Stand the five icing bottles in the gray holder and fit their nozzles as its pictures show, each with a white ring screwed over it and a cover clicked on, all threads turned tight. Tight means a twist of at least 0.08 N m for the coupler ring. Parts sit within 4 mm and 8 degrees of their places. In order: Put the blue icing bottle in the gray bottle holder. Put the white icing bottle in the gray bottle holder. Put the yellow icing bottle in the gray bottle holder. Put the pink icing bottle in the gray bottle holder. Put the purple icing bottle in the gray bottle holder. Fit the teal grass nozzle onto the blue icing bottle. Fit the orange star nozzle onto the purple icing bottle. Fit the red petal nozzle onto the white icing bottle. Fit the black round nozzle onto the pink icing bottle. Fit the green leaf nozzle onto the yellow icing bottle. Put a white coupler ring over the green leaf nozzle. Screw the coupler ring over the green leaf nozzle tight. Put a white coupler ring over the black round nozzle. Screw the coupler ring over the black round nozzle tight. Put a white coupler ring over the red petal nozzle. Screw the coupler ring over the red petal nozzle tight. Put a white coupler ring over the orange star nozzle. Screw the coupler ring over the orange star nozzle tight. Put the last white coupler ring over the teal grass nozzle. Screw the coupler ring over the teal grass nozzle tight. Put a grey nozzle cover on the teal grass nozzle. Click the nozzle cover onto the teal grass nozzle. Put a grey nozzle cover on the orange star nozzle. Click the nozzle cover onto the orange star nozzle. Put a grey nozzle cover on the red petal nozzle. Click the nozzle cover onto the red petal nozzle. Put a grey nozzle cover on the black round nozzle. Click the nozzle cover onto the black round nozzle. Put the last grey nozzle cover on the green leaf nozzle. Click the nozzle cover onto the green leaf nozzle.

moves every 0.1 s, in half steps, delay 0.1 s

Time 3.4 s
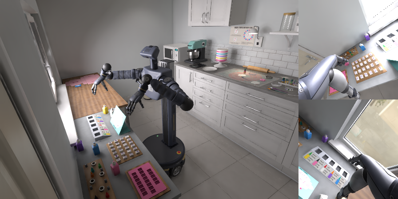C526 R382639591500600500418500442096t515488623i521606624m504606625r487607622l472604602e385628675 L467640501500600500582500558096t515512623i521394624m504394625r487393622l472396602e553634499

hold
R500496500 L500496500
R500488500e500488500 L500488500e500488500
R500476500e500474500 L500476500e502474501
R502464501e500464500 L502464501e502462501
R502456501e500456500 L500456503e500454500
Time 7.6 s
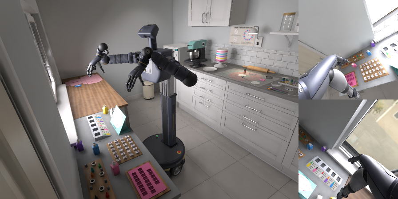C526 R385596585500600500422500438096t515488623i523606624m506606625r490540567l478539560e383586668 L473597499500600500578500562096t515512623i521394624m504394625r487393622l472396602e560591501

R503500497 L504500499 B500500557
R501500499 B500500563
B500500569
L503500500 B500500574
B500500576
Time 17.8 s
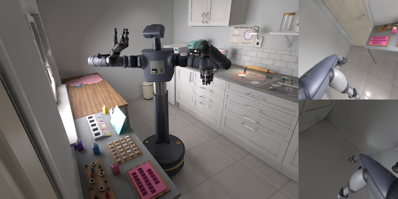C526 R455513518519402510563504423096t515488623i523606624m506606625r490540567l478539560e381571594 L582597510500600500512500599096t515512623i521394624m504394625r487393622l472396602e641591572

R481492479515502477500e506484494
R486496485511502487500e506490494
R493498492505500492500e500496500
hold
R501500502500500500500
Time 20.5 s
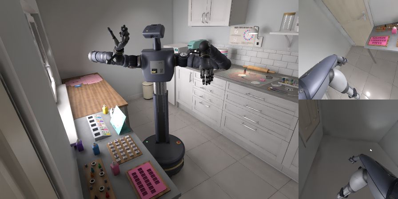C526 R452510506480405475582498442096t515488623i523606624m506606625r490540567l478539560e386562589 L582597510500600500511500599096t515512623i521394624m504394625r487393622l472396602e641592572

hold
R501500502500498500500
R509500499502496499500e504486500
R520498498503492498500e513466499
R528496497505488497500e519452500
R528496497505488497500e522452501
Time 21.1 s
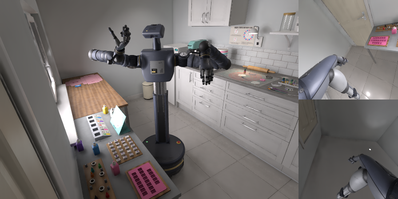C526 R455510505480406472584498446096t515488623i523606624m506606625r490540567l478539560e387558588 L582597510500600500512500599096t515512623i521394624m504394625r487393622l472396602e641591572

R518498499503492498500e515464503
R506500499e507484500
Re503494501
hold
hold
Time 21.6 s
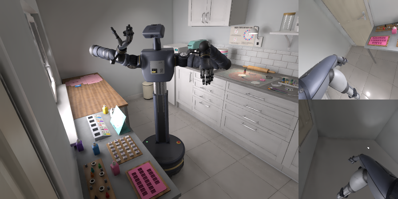C526 R458510505480407469587498450096t515488623i523606624m506606625r490540567l478539560e390550589 L582597510500600500511500599096t515512623i521394624m504394625r487393622l472396602e641591572

hold
R514498501502496499500
R542496501505488497500
R563496500507482496500
R553498499505484497500e522484478
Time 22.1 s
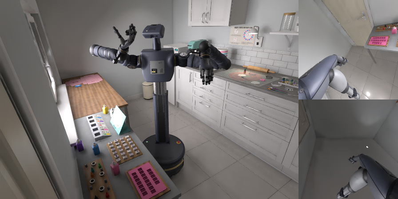C526 R464510505481408466590498455096t515488623i523606624m506606625r490540567l478539560e392550587 L582597510500600500512500599096t515512623i521394624m504394625r487393622l472396602e641592572

R526500501
hold
hold
R496500500
hold
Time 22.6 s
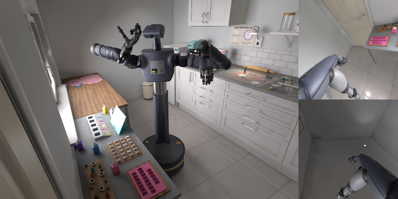C526 R469510505481409464592497460096t515488623i523606624m506606625r490540567l478539560e395547584 L582597510500600500512500599096t515512623i521394624m504394625r487393622l472396602e641591572

hold
R503500498
hold
hold
hold
R505498501501496497500
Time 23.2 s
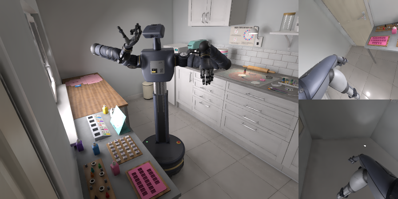C526 R469510504482409464592497460096t515488623i523606624m506606625r490540567l478539560e395547584 L582597510500600500512500599096t515512623i521394624m504394625r487393622l472396602e641591572

R515494503503490494500
R518494503505488492500
hold
R501500502501498497500
R498500501
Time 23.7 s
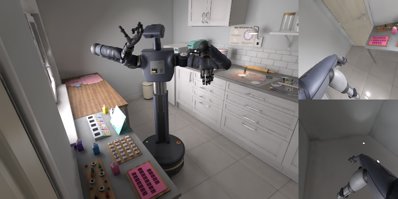C526 R472509504480410460594494466096t515488623i523606624m506606625r490540567l478539560e396547582 L582597510500600500511500599096t515512623i521394624m504394625r487393622l472396602e641591572

hold
hold
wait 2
R499498503
hold
R498500501
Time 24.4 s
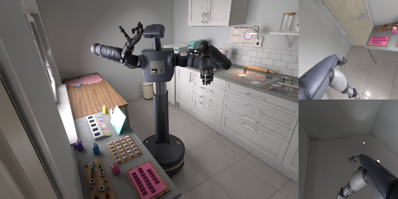C526 R472509505480411460594494466096t515488623i523606624m506606625r490540567l478539560e396547582 L582597510500600500512500599096t515512623i521394624m504394625r487393622l472396602e641591572

hold
hold
R498498501500498500500
R497496502501494495500
R497494502503494494500
hold
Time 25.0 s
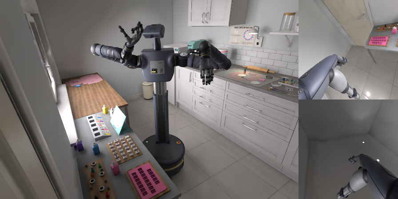C526 R471508505479411459594492468096t515488623i523606624m506606625r490540567l478539560e396548582 L582597510500600500512500599096t515512623i521394624m504394625r487393622l472396602e641591572

hold
hold
R498500501499500498500
R494498501501498497500
R494498501
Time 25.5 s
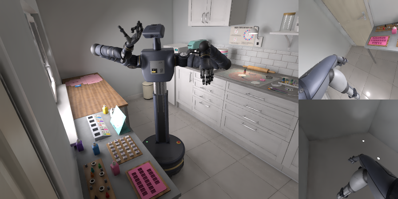C526 R471508505478412458595491469096t515488623i523606624m506606625r490540567l478539560e396548583 L582597510500600500512500599096t515512623i521394624m504394625r487393622l472396602e641591572

hold
hold
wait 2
R498500501
R496500500499498498500
hold
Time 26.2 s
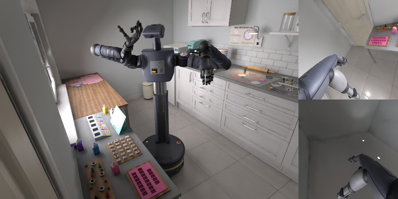C526 R470508505478412458595490470096t515488623i523606624m506606625r490540567l478539560e395548583 L582597510500600500512500599096t515512623i521394624m504394625r487393622l472396602e641591572

R498500501500500500500
hold
hold
hold
R497500499
hold
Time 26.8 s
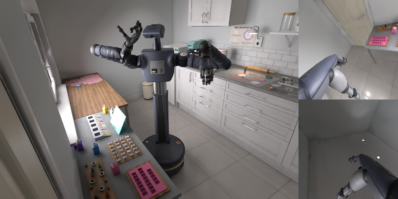C526 R470508505478412458595490471096t515488623i523606624m506606625r490540567l478539560e395549583 L582597510500600500512500599096t515512623i521394624m504394625r487393622l472396602e641591572

hold
hold
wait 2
R497500499
hold
hold
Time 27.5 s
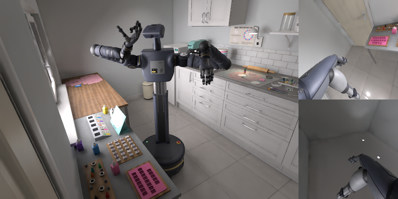C526 R469508505478412458595490471096t515488623i523606624m506606625r490540567l478539560e394549583 L582597510500600500512500599096t515512623i521394624m504394625r487393622l472396602e641591572

hold
hold
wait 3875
R490522499503504485500t500506501i500490501m500493500
R479548496505508469500t500512501i500485501m500488500
R469570491506508464500t500512501i501486501m500488500e507532465
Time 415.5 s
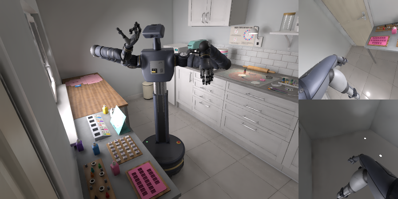C526 R467511505470415457593483469095t515491624i523600625m506603625r490540567l478539560e395550582 L582597510500600500512500599096t515512623i521394624m504394625r487393622l472396602e641591572

R461584488506506464500t500513500i501496500m500488500e504538467
R462584490507508465500t500505500i500496500m500495500e506542466
R464574494506508464500t500505500m500495500e510540466
R466570494505508465500t500505500i500498500m500499500r500500499e513538467
R468568493505508465500t500513500i500496500m500495499r500500497l501500498e512536470
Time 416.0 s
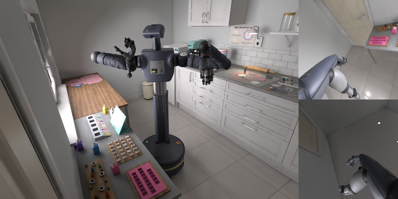C526 R456533502440434455580455461069t515505624i523588626m506589625r490540567l478539560e396560573 L582597510500600500512500599096t515512623i521394624m504394625r487393622l472396602e641591572

R469568491506508464500t500503500i500498500m500498500r500500499l501500500
R466568490507508465500t500497500i500499500r500500501
R464568491507508465500i500501500l500500501
R465568493506506464500
R467566492505506465500e509566483
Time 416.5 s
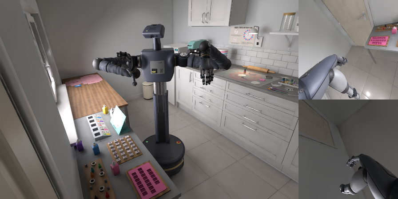C526 R446554500419461457558434452065t515507624i524587626m506587625r490540566l479539560e399572566 L582597510500600500512500599096t515512623i521394624m504394625r487393622l472396602e641592572

R467564492505508465500e503582489 Le499506498
R464566491507508465500e504586495
R464566491507508465500e504578500
R465566493506508464500e506580503
R465564493506508464500e509578507
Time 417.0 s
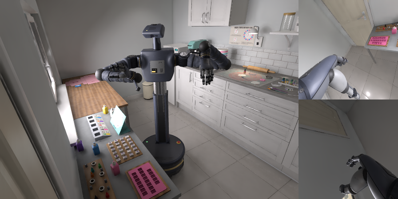C526 R436574497408493461529422444065t515506624i524587626m506587625r490540566l479539560e400593564 L582597510500600500512500599096t515512623i521394624m504394625r487393622l472396602e641592572

R464564491506506466500e510576513
R464564491506506466500e511570514
R464562491507508465500e515570517 Le504494502
R464562491507508465500e517568518
R464564491505506465500e519568521
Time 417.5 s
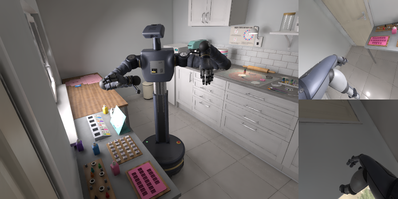C526 R426593495409527469498421438065t515506624i524587626m506587625r490540566l479539560e403613567 L582597510500600500511500599096t515512623i521394624m504394625r487393622l472396602e641592572

R463564492505506465500e523566523
R463562492507508465500e522556522
R463562492507508465500
R464562491506506466500
R463560492506506466500
